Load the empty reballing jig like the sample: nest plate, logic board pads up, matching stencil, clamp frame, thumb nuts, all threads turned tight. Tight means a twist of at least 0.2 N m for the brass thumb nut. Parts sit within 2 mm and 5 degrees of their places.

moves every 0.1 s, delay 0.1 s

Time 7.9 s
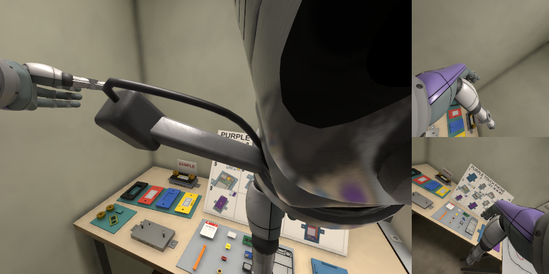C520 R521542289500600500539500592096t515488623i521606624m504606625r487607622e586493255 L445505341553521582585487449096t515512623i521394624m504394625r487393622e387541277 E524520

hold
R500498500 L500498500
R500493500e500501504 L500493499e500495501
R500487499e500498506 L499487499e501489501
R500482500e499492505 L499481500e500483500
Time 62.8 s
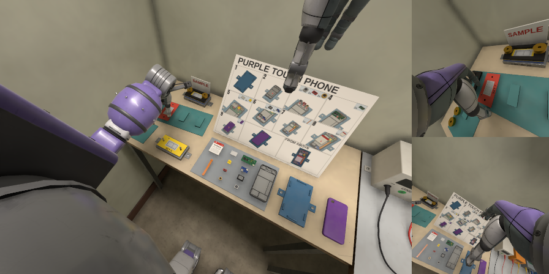C556 R537535310500600500549500587096t515488623i521606624m504606625r487607622e595496263 L459634381505600495552494415043t515493624i515414625m506456574r490459566e436592294 E530556

L471507520517467485500
L472508520519469486500
L473508519520471489500
L479506515517477493500
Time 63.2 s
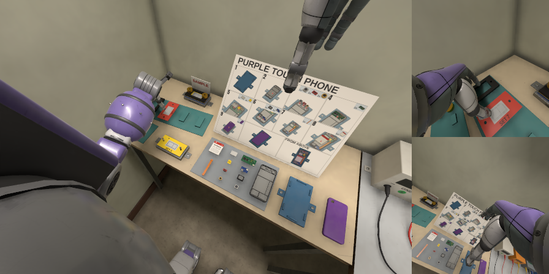C556 R537535310500600500549500587096t515488623i521606624m504606625r487607622e595496263 L447637390520594528585498448043t515493624i515414625m506456574r490459566e441596289 E530556

L486504510513484496500e507503497
L493502506508491498500e503501498
hold
L500500501
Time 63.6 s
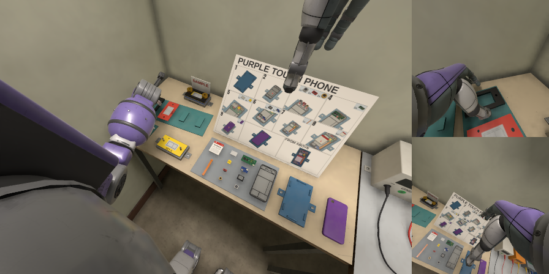C556 R537535310500600500549500587096t515488623i521606624m504606625r487607622e595496263 L443638394519588543592499461043t515493624i515414625m506456574r490459566e443597289 E530556

hold
hold
L500504500
L500511500
L501513500
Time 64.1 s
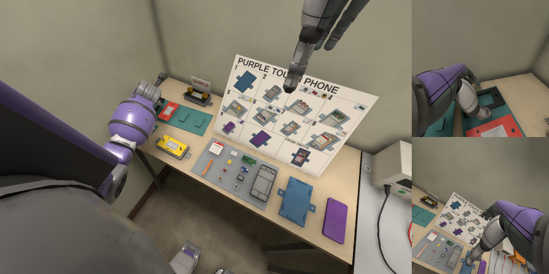C556 R537535310500600500549500587096t515488623i521606624m504606625r487607622e595496263 L443640394518588543592500461043t515493624i515414625m506456574r490459566e444597289 E530556

L501511501
L500508501
L500506500
L500504499
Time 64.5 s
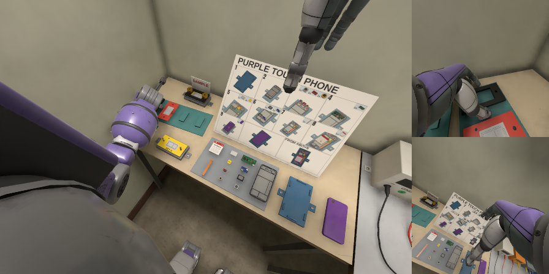C556 R537535310500600500549500587096t515488623i521606624m504606625r487607622e595496263 L443644394518588543592500461043t515493624i515414625m506456574r490459566e445597289 E530556

hold
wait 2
Lt500496500i500504500
Lt500491500i500505500
Lt500496500i500505500
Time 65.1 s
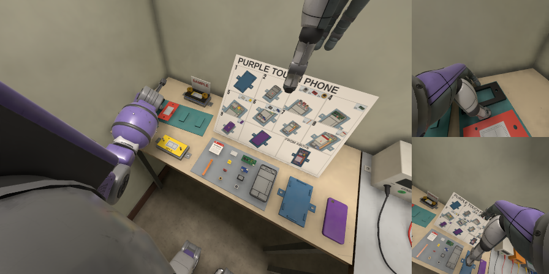C556 R537535310500600500549500587096t515488623i521606624m504606625r487607622e595496263 L443644394518588543592500461038t515489624i515417625m506456574r490459566e445597289 E530556

Lt500497500i500505500
Lt500502500i500505500
Lt500494500i500507500r500500499
Lt501481497i501518497m500500497r500500497
Lt502468493i503527493
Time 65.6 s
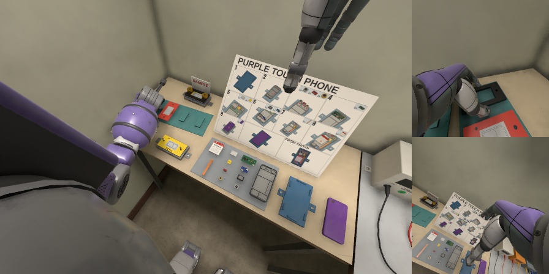C556 R537535310500600500549500587096t515488623i521606624m504606625r487607622e595496263 L443644394518588543592500461033t515487625i515422626m506456574r490459566e445597289 E530556

L500499500i503528493m500500497r500500497
L500495500i503528493m500500497r500500497
L500490500t502474494i503526494m500500497
L499485500t502477496i503522496m500500497r500500497
